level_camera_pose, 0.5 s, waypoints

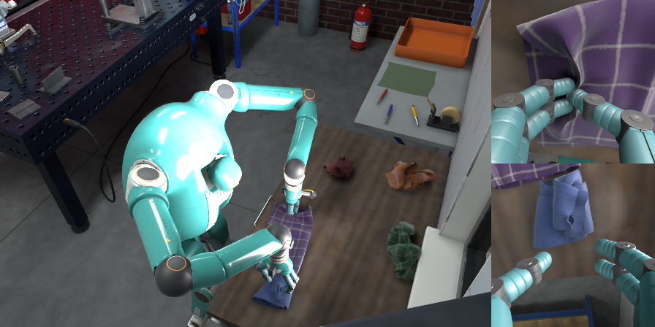R 47 1166 666, 1 100 -1, 87 -1 -50, 44, tips 0 -31 146, 12 30 147, -12 30 147. L 124 1282 1035, 0 100 0, -31 0 -95, 0, tips 0 4 141, 12 -7 144, -12 -7 144. Base. Camera 2078, -3 70 71, 100 4 0
R512792417501600499587499450044t500500500i500500500m500500500 L531821509500600500469500405000t500500500i500500500m500500500 B500500500

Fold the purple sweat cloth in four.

R512791417501600499587499451044 L531820508500600500471500404000t500485492i500513495m500513494
